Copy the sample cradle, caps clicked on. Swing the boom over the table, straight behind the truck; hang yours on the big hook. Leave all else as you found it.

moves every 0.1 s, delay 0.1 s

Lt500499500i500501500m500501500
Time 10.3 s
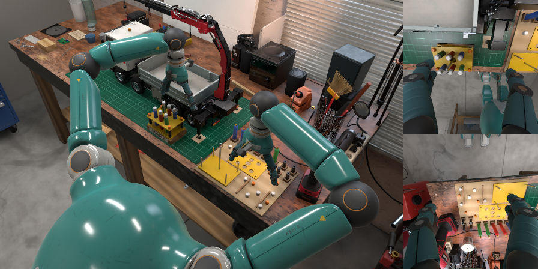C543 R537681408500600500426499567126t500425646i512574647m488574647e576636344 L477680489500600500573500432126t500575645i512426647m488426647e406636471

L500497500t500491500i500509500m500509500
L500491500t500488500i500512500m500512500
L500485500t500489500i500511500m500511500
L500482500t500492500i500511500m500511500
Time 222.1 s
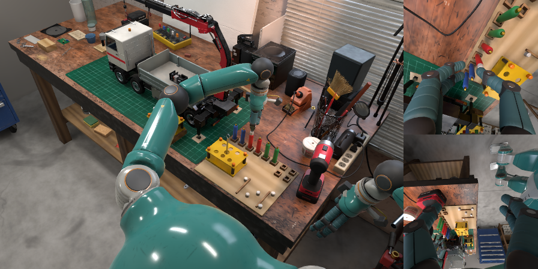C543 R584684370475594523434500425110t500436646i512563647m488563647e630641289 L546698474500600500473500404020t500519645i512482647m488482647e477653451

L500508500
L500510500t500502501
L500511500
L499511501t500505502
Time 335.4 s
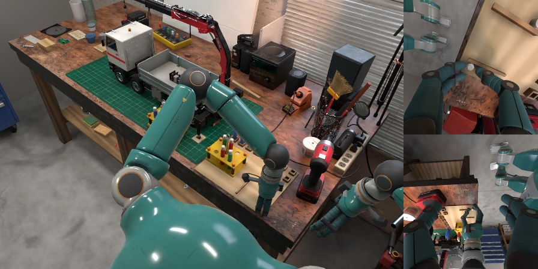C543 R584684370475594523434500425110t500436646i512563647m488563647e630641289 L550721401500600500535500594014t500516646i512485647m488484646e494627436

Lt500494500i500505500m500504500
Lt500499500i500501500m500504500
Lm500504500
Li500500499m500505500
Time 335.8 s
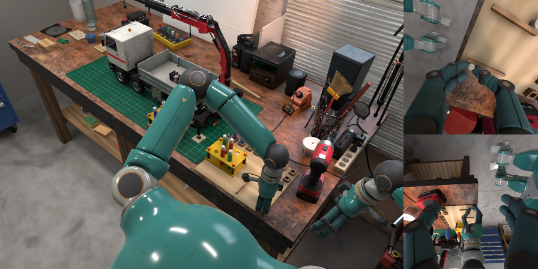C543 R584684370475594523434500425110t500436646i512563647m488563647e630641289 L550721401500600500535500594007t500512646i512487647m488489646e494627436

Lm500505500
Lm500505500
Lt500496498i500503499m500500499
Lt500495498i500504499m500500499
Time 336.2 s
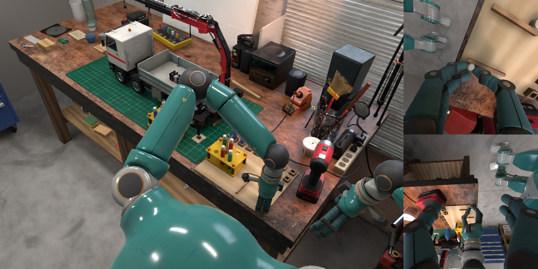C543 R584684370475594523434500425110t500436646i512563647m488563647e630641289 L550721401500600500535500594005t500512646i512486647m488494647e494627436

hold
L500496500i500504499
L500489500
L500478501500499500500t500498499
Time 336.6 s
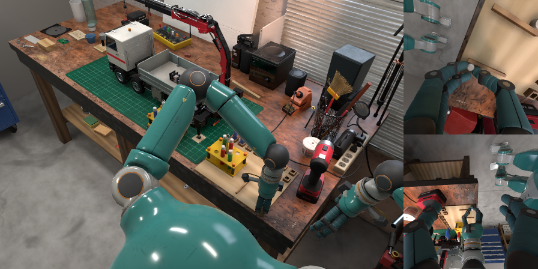C543 R584684370475594523434500425110t500436646i512563647m488563647e630641289 L550720401500600500535500594003t500510645i512487647m488494646e494627436

L500467502
L500460507499498500500
L499457516499497501500
L497460526499496501500
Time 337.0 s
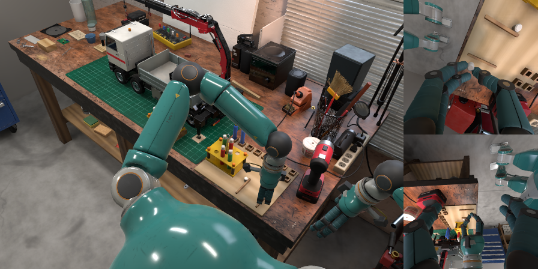C543 R584684370475594523434501425110t500436646i512563647m488563647e630641289 L550705403500600499532501595003t500511645i512487647m488494646e486621436

L497467535500496501500
L496475542500496501500
L496483547499497500500e480501507
L496490549499497500500
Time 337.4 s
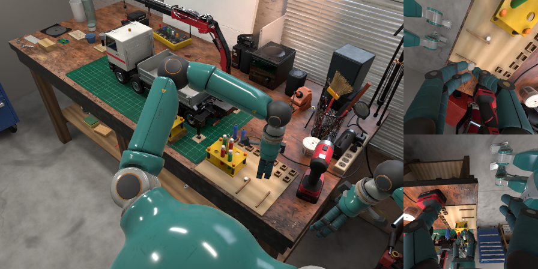C543 R584684370475594523434500425110t500436646i512563647m488563647e630641289 L548692419499600499527502596003t500511645i512487647m488494646e477620439

L496494550500496500500
L496497551500496501500
L496499552500496501500
L496500551500497500500
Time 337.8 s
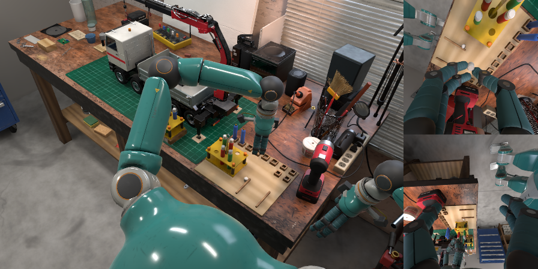C543 R584684370475594523434501425110t500436646i512563647m488563647e630641289 L546690441498600497522503598003t500511645i512487647m488494646e473624442

L495501550500497500500
L495501548500496500500
L497501544501496500500
L498502538501497500500
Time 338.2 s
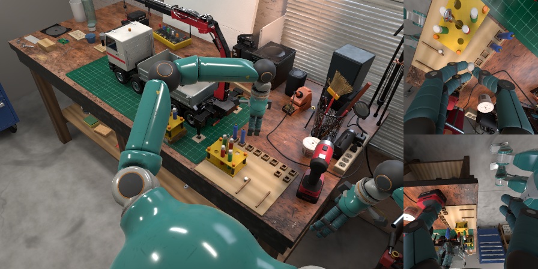C543 R584684370475594523434501425110t500436646i512563647m488563647e630641289 L543690462498600496516504599003t500511645i512487647m488494646e473629445

L498504531
L498505521500499500500
L499507511
L500507504
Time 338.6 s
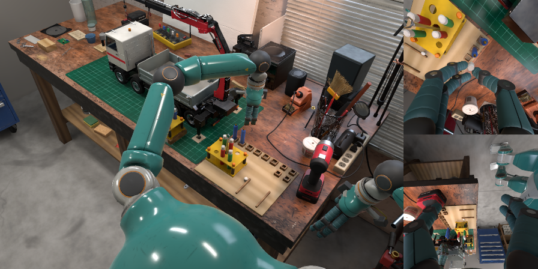C543 R584684370475594523434501425110t500436646i512563647m488563647e630641289 L542692474498600496514504599003t500511645i512487647m488494646e475632446

L501505501
L500503499
L500502499
L500501500
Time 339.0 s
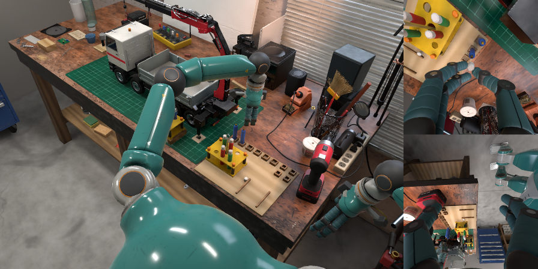C543 R584684370475594523434500425110t500436646i512563647m488563647e630641289 L542694474498600497514504599003t500511645i512487647m488494646e475633446

hold
hold
L499494500t500498500i500505498
L498488500500500501500e502492496
L496492501
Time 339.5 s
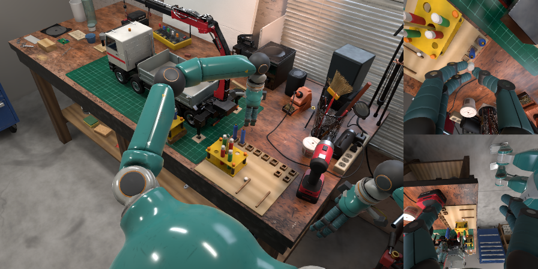C543 R584684370475594523434500425110t500436646i512563647m488563647e630642289 L542693474498600497514504599004t500511645i512487647m488494646e475632445

L494500502499500501500
L495505502
L498507501
L500506500
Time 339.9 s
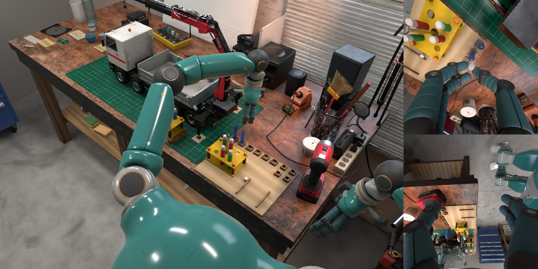C543 R584684370475594523434500425110t500436646i512563647m488563647e630642289 L540693475497600496514505599004t500511646i512487646m488494646e474632446

L500504500
L500502500
L500502500
hold
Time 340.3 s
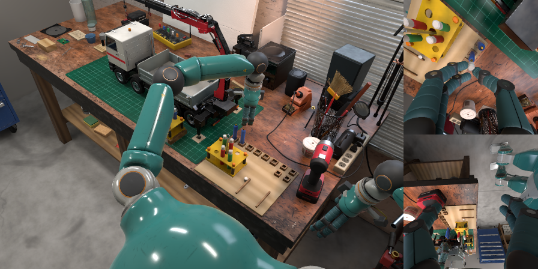C543 R584684370475594523434500425110t500436646i512563647m488563647e630642289 L540694475497600496513505599004t500511646i512487646m488494646e474632446

hold
hold
L500501500
L501503499
L501504499501500500500
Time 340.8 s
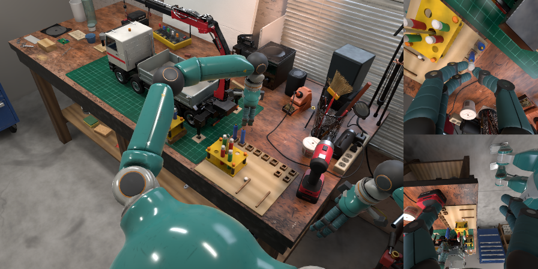C543 R584684370475594523434500425110t500436646i512563647m488563647e630642289 L540695475497600496513505599004t500511646i512487646m488494646e474633446

L501505500
L500505500
L500505500
L500505500
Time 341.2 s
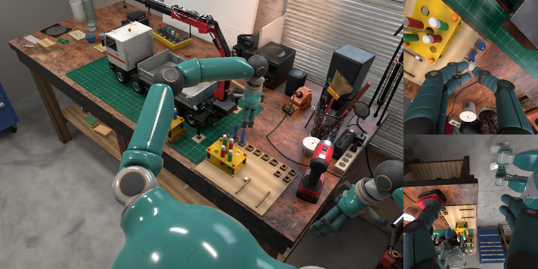C543 R584684370475594523434500425110t500436646i512563647m488563647e630642289 L540697475497600497514504599004t500511646i512487646m488494646e474633446

L500505500
L500505500
L500505500
L500506500
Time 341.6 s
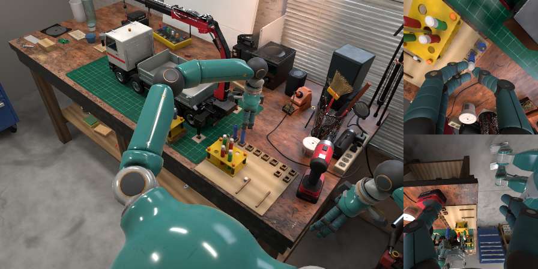C543 R584684370475594523434500425110t500436646i512563647m488563647e630642289 L540699475497600497514504599004t500511646i512487646m488494646e474634447

L500506500
L500504500
hold
hold
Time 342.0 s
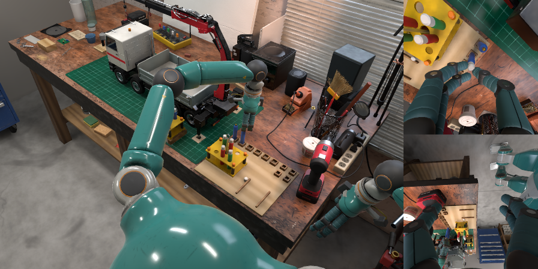C543 R584684370475594523434500425110t500436646i512563647m488563647e630642289 L540701475497600497514504599004t500511646i512487646m488494646e474635447

Li500503499
Lt500499500i500501500
Lt500501500i500499500m500499500
Lt500502500i500498500m500497500
Lt500504500i500497500m500496500
Lt500505500i500496500m500495500
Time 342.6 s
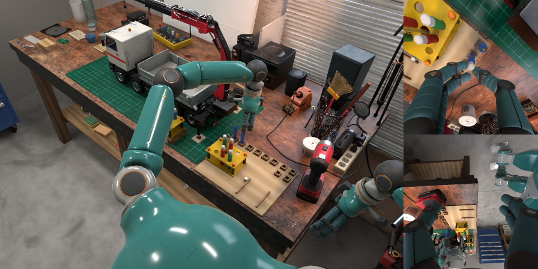C543 R584684370475594523434500425110t500436646i512563647m488563647e630642289 L540701475497600497514504599007t500513646i512486647m488492646e474635447

Lt500506500i500495500m500491501
Lt500504499i500498500
Lm500494501
hold
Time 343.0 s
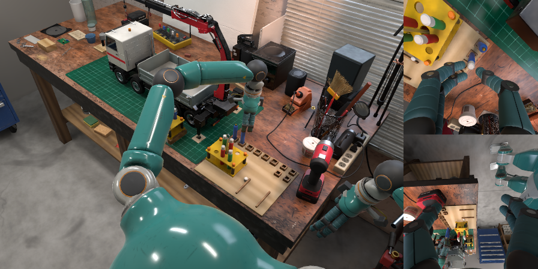C543 R584684370475594523434500425110t500436646i512563647m488563647e630642289 L540701475497600497514504599019t500519646i512482647m488484646e474635447

L500499500
L499493500500500499500
L499488499501500498500
L496489494502500498500
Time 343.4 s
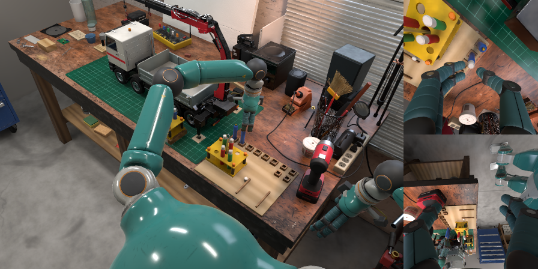C543 R584684370475594523434500425110t500436646i512563647m488563647e630642289 L540698475498600497514503599020t500519645i512482647m488483647e473633447

L493494489503500498500
L492499489
L494503491
L497506495
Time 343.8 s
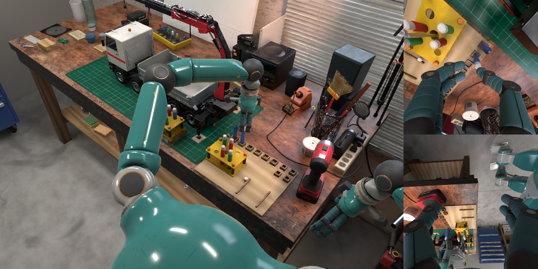C543 R584684370475594523434500425110t500436646i512563647m488563647e630642289 L537697470500600500514500599020t500519645i512482647m488483647e467631447

L499506499
L500507500
L500508500
L500509500
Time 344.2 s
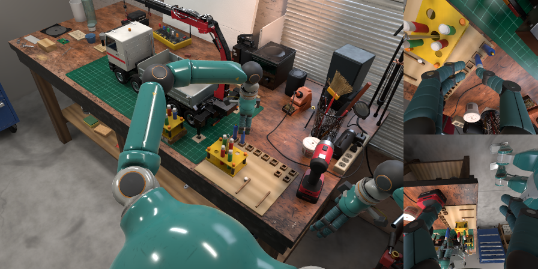C543 R584684370475594523434501425110t500436646i512563647m488563647e630642289 L537699470500600501514499599018t500517644i512482647m488483647e467632447

L499511500t500503502
L499512500
L499512501t500506503
Lt500507504
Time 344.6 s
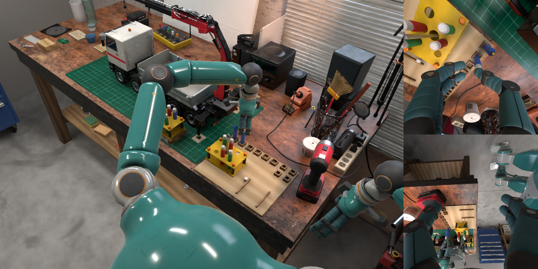C543 R584684370475594523434501425110t500436646i512563647m488563647e630642289 L538699470501600502514498599015t500515643i512482647m488483647e467632447

Lt500508504
Lt500509505
L498512500t500510505
Lt500511505
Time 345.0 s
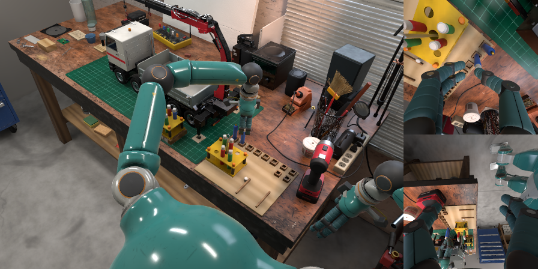C543 R584684370475594523434501425110t500436646i512563647m488563647e630642289 L538699470501600502514498599017t500516644i512482647m488483647e467632447

L498512500
L498506500t500510504
L498499500t500510503
L499495501
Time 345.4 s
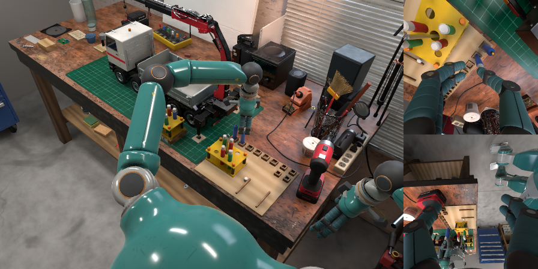C543 R584684370475594523434500425110t500436646i512563647m488563647e630642289 L537698470500600501514499599024t500523648i512482647m488483647e467631447

L500493501t500504501
L501493503t500496499
L502497507t500493498
L502500511t500493497
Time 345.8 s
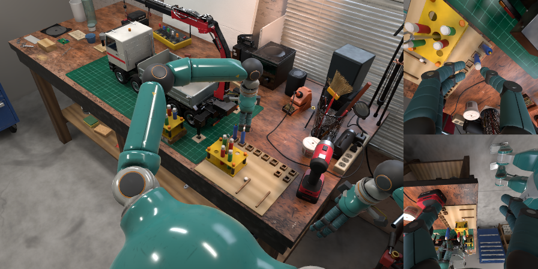C543 R584684370475594523434501425110t500436646i512563647m488563647e630642289 L538696471500600500514500599024t500524647i512482647m488483647e468631447

L502501512
L501500509t500498499
L501500506
hold
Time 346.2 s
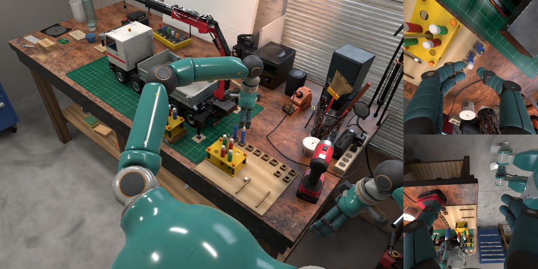C543 R584684370475594523434501425110t500436646i512563647m488563647e630642289 L538696475500600500514500599020t500519645i512482647m488483647e469632447

hold
hold
hold
L500507501
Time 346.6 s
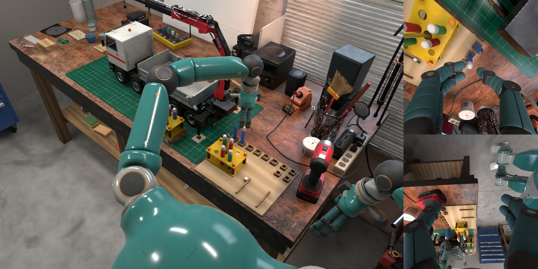C543 R584684370475594523434500425110t500436646i512563647m488563647e630642289 L538696476500600500514500599020t500519645i512482647m488483647e470633447

L500515502e501503501
L500521502
L500521501
L500518500
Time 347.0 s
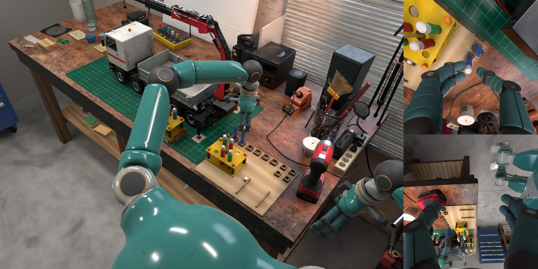C543 R584684370475594523434500425110t500436646i512563647m488563647e630642289 L538704476500600500514500599020t500519645i512482647m488483647e470635448

L500511500
hold
hold
L500500500
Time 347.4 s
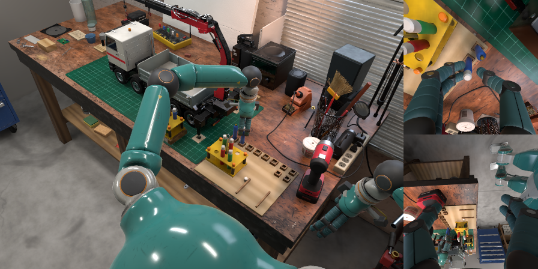C543 R584684370475594523434500425110t500436646i512563647m488563647e630642289 L538706476500600500514500599020t500519645i512482647m488483647e470636448

Lt500495500i500505500m500505500
hold
Lt500495500i500505500m500505500
Lt500495500i500505500m500505500
Lt500495500i500505500m500505500
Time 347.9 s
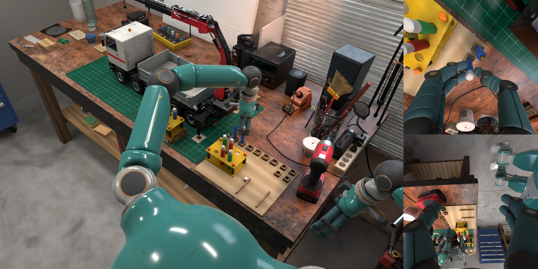C543 R584684370475594523434500425110t500436646i512563647m488563647e630642289 L538706476500600500514500599009t500514646i512487647m488488647e470636448

Lt500495500i500505500m500505500
Lt500498499i500502499m500502499
Lt500495497i500503498m500504498
L500496500
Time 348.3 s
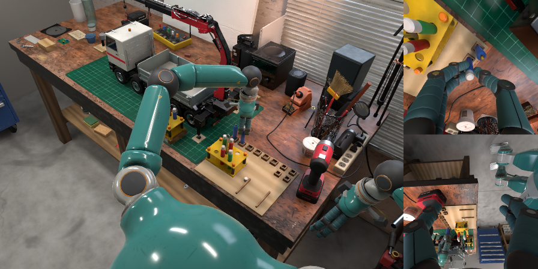C543 R584684370475594523434500425110t500436646i512563647m488563647e630642289 L538706476500600500514500599006t500513646i512489647m488489647e470636448

L500487500t500494498i500504499m500505499
L500473498500499500500
L501462495500496500500
L503461485500494500500
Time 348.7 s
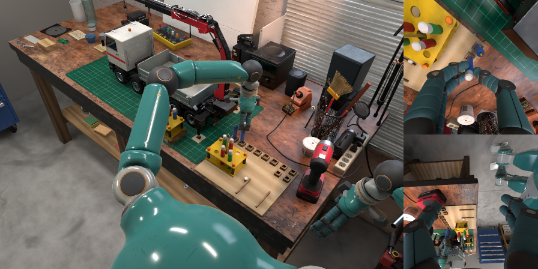C543 R584684370475594523434500425110t500436646i512563647m488563647e630642289 L538696475500600500511500599006t500512646i512489647m488489648e470632447

L506471468500492500500
L501484458500491500500
L490494457500491500500e482483494
L481501464500493500500
